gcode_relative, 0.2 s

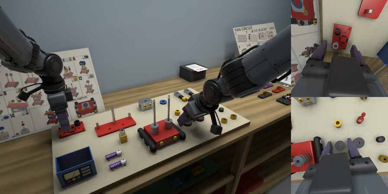R 260 -89 39, 56 11 -82, 18 -98 -1, 50. L 363 345 69, 0 0 -100, -98 -18 0, 78. Base. Camera -219 195 430, 85 -23 -47, -28 -96 -4

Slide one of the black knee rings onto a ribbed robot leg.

T1 G91 G1 X0.0 Y0.0 Z0.0 A0.0 B0.0 C0.0 S24.0
